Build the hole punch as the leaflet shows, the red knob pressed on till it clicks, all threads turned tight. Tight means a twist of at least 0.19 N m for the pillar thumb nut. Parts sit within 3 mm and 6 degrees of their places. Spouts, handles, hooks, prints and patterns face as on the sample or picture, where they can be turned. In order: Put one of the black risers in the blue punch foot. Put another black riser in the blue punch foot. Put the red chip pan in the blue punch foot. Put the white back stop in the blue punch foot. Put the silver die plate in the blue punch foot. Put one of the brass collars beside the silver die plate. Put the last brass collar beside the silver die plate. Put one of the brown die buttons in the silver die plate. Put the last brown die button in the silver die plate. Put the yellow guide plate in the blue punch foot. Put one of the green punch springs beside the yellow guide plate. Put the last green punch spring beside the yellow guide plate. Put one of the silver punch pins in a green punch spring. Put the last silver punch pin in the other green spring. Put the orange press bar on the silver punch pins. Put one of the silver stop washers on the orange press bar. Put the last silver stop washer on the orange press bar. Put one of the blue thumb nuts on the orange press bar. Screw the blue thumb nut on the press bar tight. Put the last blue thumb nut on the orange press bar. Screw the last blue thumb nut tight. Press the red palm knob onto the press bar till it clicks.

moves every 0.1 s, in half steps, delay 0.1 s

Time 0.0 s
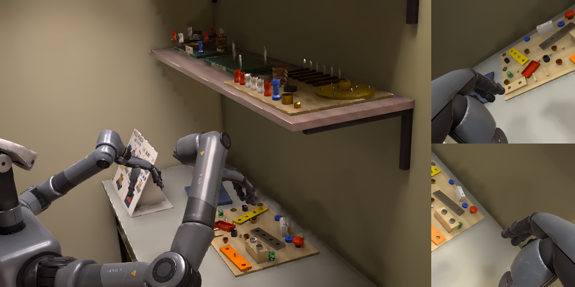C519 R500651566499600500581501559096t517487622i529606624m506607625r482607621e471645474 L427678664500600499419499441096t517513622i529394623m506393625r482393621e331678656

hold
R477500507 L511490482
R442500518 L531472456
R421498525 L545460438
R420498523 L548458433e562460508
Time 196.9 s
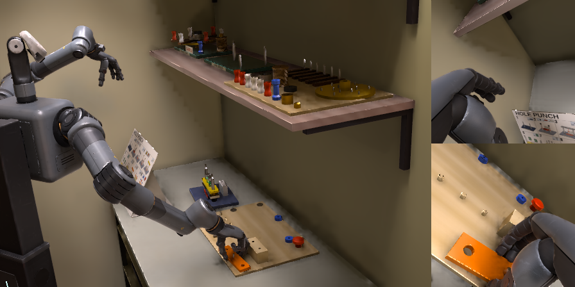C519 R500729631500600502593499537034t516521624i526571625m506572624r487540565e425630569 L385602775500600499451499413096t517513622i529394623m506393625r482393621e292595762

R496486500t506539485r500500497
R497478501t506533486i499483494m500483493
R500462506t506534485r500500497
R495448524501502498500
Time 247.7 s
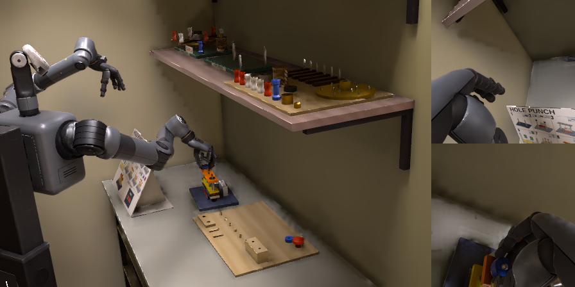C519 R475701772500600501600500492024t513527623i525565624m506570625r486543556e437654683 L385613775500600499451499413096t517513622i529394623m506393625r482393621e292606762

R510462480502496501500t502493500i501508501m500503500r500499505e529494477 L498498499
R523460464502492501500t502495500i501507501r500497506
R536472441499486502500t502499500i500502501r500498506
R548486422499484502500r500499505 L501500498
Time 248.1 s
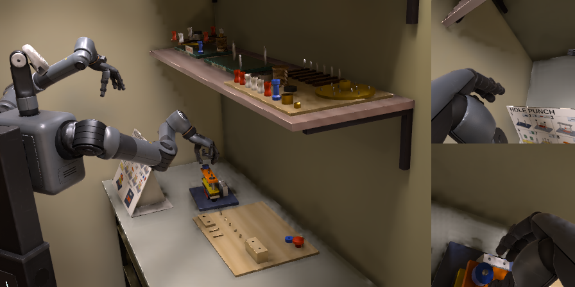C519 R478694767500600501600500495037t515520624i526573625m506573625r487541560e443653677 L385613775500600499451499413096t517513622i529394623m506393625r482393621e292606762

R556498413500482500500t501501500i500499500r500500504
R557504411500482500500
R556508413500482500500e535500400
R556512413500482500500e531492400
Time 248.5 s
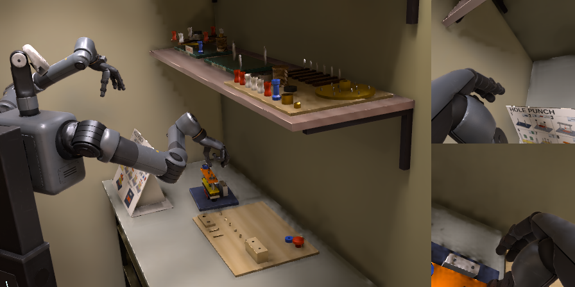C519 R490693749499600501600501508036t516520623i526572625m506573625r487540566e452657656 L385613775500600499451499413096t517513622i529394623m506393625r482393621e292606762

R554516414499482502500
R554518414499482502500
R556520414500482500500
R557522411500482500500 L501500498
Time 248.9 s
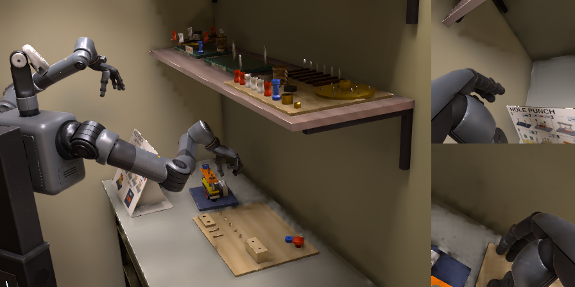C519 R502696730498600501598502522036t516520623i526572625m506573625r487540566e458655635 L385613775500600499451499413096t517513622i529394623m506393625r482393621e292606762

R554522412500484500500
R554522412500484500500e499468422
R554522414500482500500e498464430
R554522414500482500500e495466438
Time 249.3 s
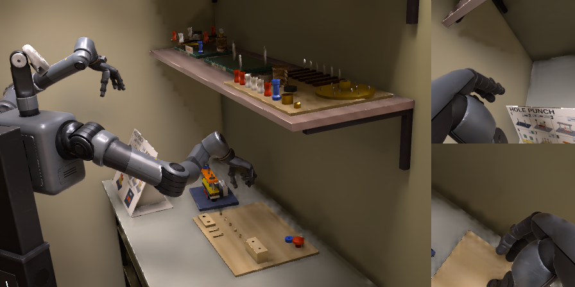C519 R514702710498600501594502535036t517521623i526572625m506573625r487540566e458650616 L385613775500600499451499413096t517513622i529394623m506393625r482393621e292606762

R554522414500484500500
R556522413500484500500
R556522414500482500500
R554522414500482500500
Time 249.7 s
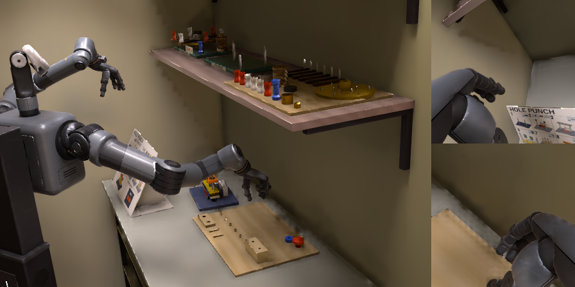C519 R527707691498600501588502547036t517521623i526572625m506573625r487540566e456643604 L385613775500600499451499413096t517513622i529394623m506393625r482393621e292606762

R554522414500482500500
R554522414501484498500
R554524414499484497500
R553528416498484499500
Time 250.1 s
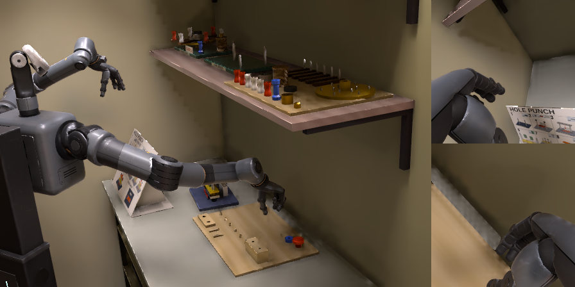C519 R539712672498600502581501558036t517521623i526572625m506573625r487540566e456638599 L385613775500600499451499413096t517513622i529394623m506393625r482393621e292606762

R546534428500484500500
R536538443500488500500
R522534466498492499500
R508528486
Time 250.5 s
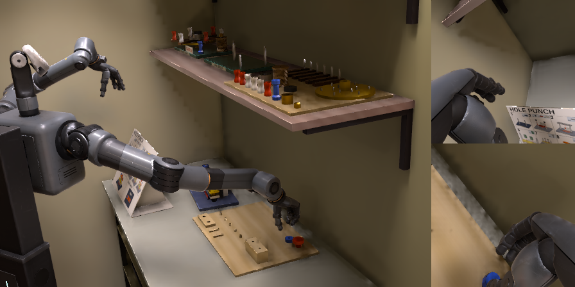C519 R549719656498600502574500567036t517521623i526572625m506573625r487540566e456641603 L385613775500600499451499413096t517513622i529394623m506393625r482393621e292606762

R501516496
hold
hold
hold
